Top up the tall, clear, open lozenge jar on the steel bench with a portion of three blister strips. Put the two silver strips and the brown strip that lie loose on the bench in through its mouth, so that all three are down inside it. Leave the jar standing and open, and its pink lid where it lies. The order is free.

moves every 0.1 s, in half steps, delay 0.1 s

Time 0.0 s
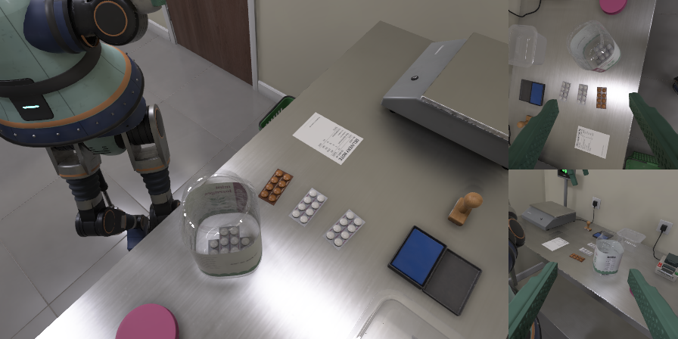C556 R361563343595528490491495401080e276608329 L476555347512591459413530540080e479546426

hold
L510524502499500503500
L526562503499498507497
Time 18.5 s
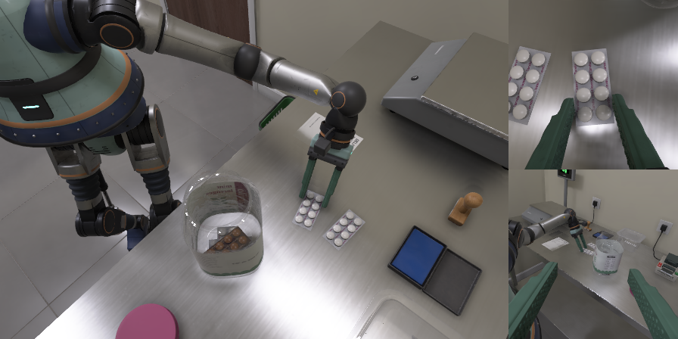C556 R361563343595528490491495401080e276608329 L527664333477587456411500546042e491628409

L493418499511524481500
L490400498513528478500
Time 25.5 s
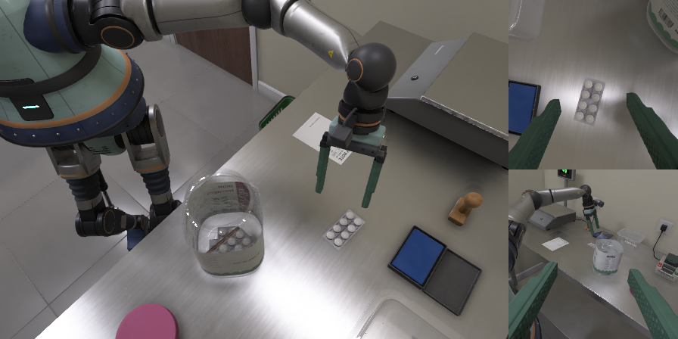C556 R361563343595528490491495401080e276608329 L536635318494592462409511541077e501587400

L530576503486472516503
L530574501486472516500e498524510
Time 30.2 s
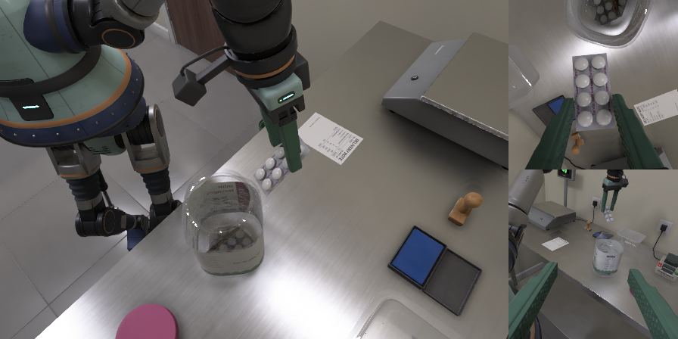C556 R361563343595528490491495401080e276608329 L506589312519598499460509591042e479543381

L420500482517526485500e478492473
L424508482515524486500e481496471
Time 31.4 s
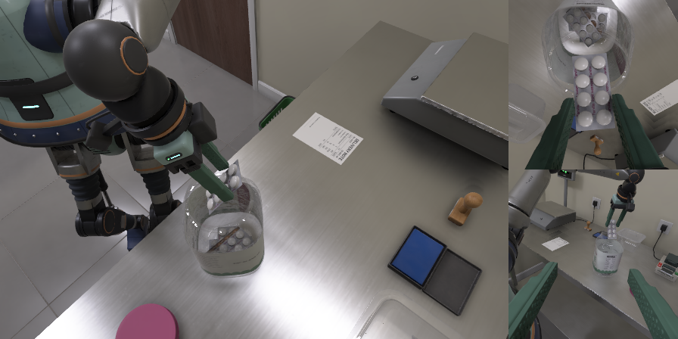C556 R361563343595528490491495401080e276608330 L486602307533594506482500598042e477544374

L492556497
L500556500
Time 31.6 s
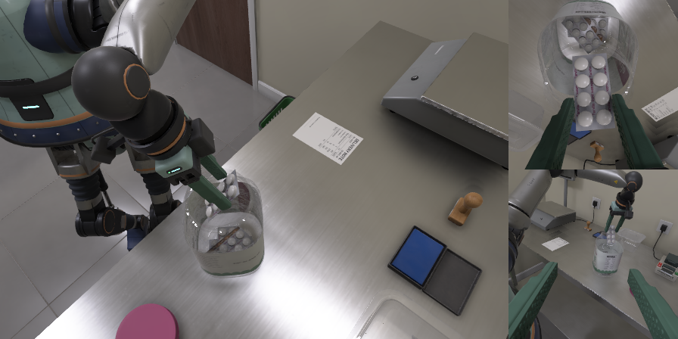C556 R361563343595528490491495401080e276608329 L485608307533594506482500598042e479547373

L507556501
L514554502
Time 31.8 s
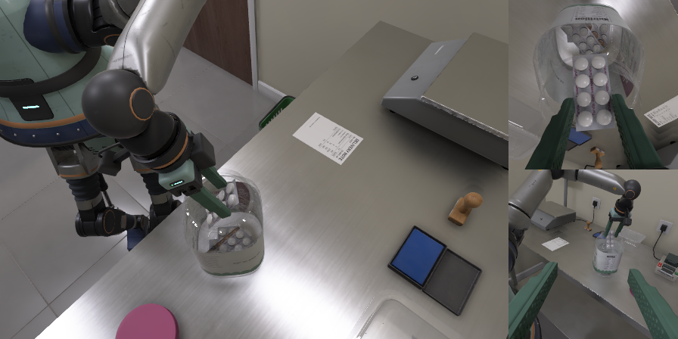C556 R361563343595528490491495401080e276608329 L485614307533594506482500598042e480548373

L515550504
L515544504498500501510
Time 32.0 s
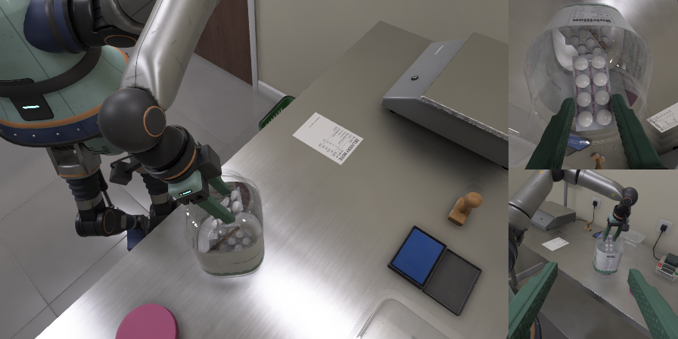C556 R361563343595528490491495401080e276608329 L486620307533594506482500598042e481550372

L508526503500500500506
L502508499500500500500
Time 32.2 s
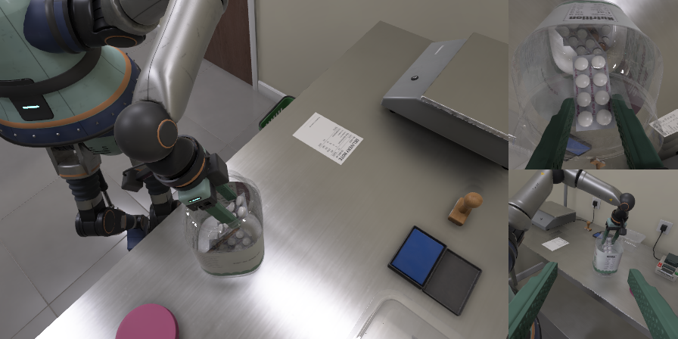C556 R361563343595528490491495401080e276608329 L488626308532594506482500598042e483552372

hold
hold
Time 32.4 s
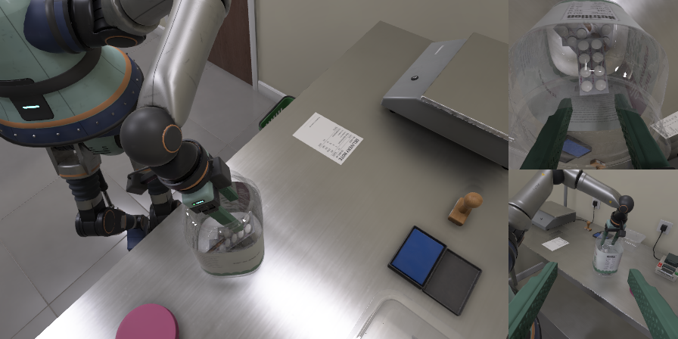C556 R361563343595528490491495401080e276608329 L488627308532594506482500598048e483552372

hold
hold
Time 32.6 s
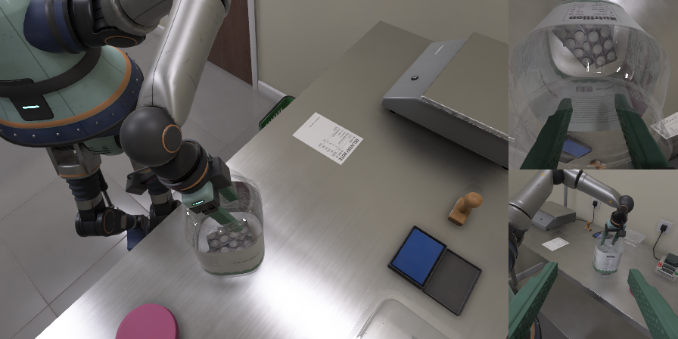C556 R361563343595528490491495401080e276608329 L488627308532594506482500598048e483552372

hold
L490466498
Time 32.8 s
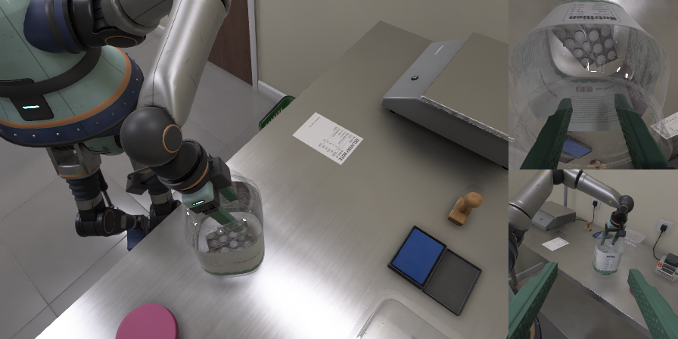C556 R361563343595528490491495401080e276608329 L488627308532594506482500598048e483552372

L478432495
L471416495
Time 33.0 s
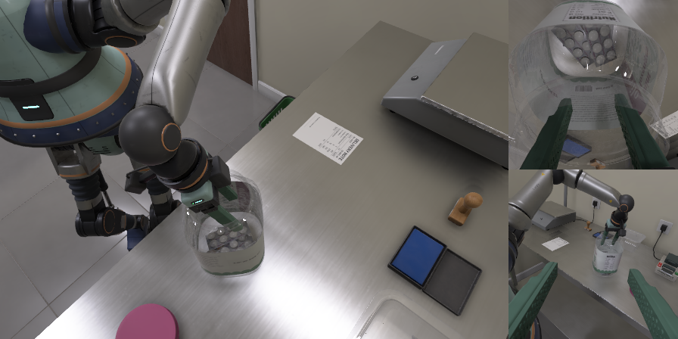C556 R361563343595528490491495401080e276608329 L487624307532595506482500598048e482551372

L470416497499500498500
L469416504490500494500e485470519
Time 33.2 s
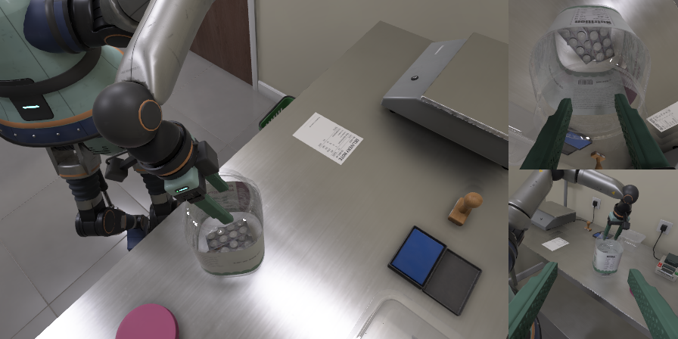C556 R361563343595528490491495401080e276608329 L484614307532594506482500598048e480548373

L461414517481500489518
L455432545478500487500
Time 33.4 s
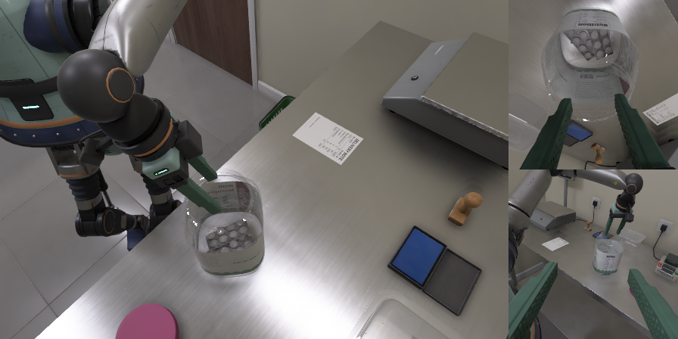C556 R361563343595528490491495401080e276608329 L480605307534594503482504598048e478544375

L453452568477500485529
L456468573477500485500
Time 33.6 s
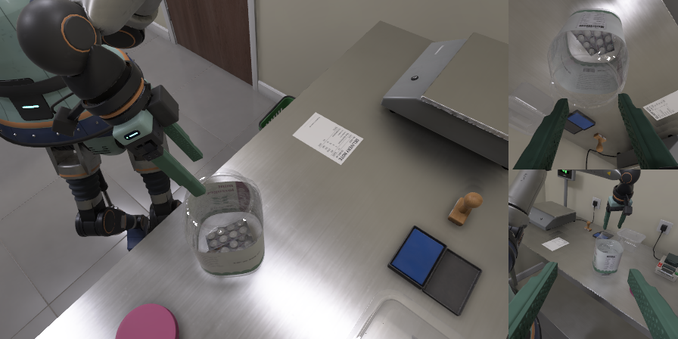C556 R361563343595528490491495401080e276608330 L475597311539592494483513598060e477541382

L461478566480500487500
L478488540488498495500
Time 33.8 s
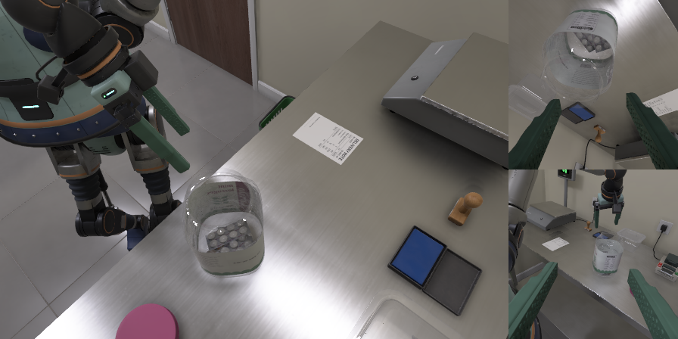C556 R361563343595528490491495401080e276608330 L470593319544588486484524596078e478539391

hold
hold
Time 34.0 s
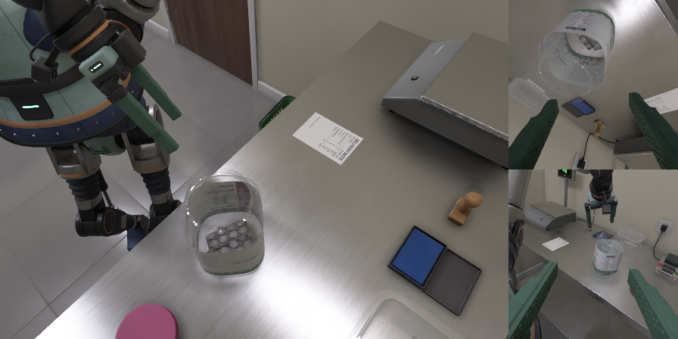C556 R361563343595528490491495401080e276608330 L467591324547586481485530594080e479539395

hold
hold
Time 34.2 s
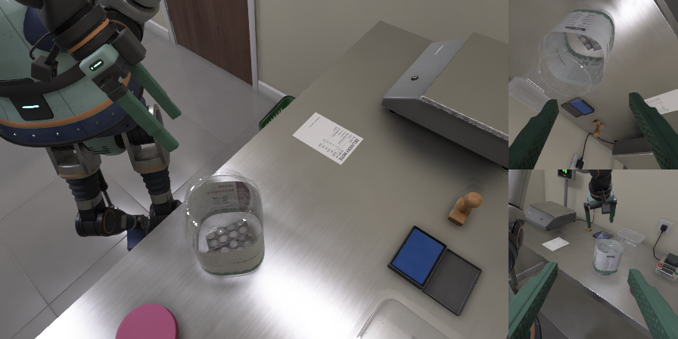C556 R361563343595528490491495401080e276608330 L468591324547586481484529594080e479539396

hold
hold
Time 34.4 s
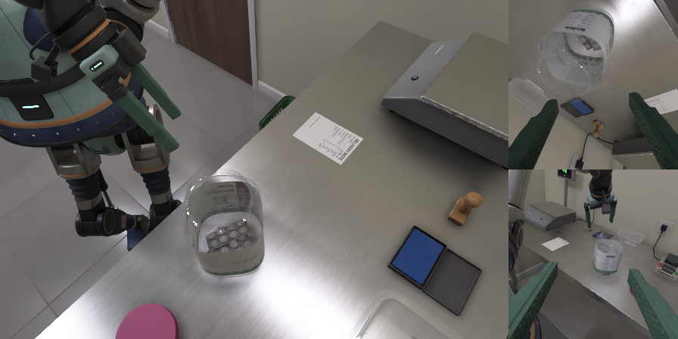C556 R361563343595528490491495401080e276608330 L468591324547586481484529594080e479539395

hold
hold
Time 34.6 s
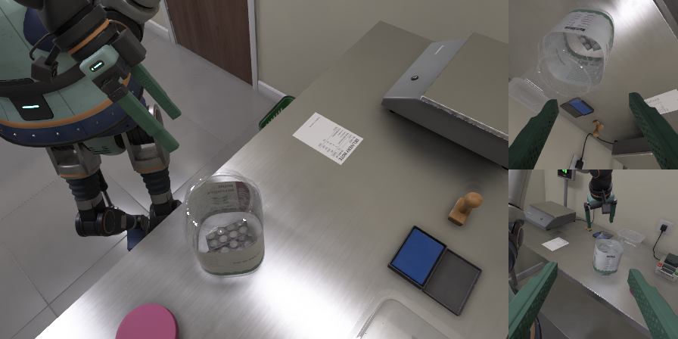C556 R361563343595528490491495401080e276608330 L468591324547587481484529594080e479539395

hold
hold
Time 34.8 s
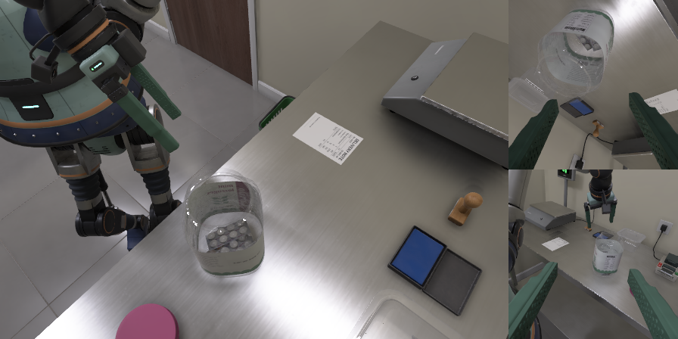C556 R361563343595528490491495401080e276608330 L468591324547587481484529594080e479539395

hold
hold
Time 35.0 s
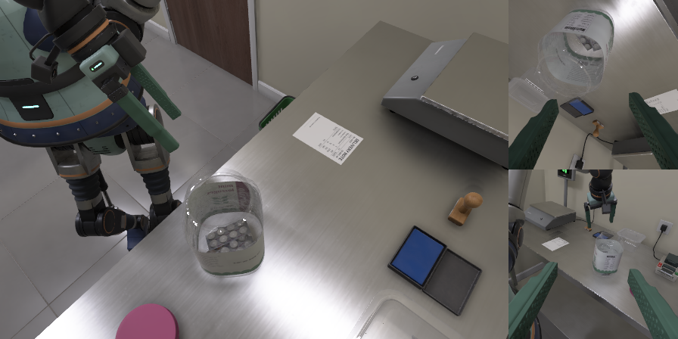C556 R361563343595528490491495401080e276608330 L468591324547587481484529594080e479539395

done
